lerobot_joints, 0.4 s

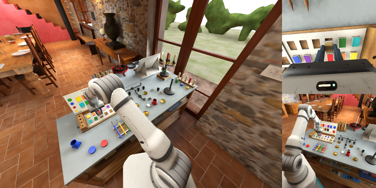R joints -42 50 82 -1 48 12, 533 420 64, 1 0 -100, -50 87 -1, 25. Torso joints 448. Base. Camera 6 138 745, 72 -11 -68, -15 -99 0
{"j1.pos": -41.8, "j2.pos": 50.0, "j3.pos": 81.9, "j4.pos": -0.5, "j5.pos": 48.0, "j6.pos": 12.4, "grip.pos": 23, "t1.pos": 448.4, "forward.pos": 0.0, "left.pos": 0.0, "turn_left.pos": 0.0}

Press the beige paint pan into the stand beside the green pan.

{"j1.pos": -41.7, "j2.pos": 50.4, "j3.pos": 82.1, "j4.pos": -0.3, "j5.pos": 47.2, "j6.pos": 12.1, "grip.pos": 0, "t1.pos": 448.3, "forward.pos": 0.0, "left.pos": 0.0, "turn_left.pos": 0.0}
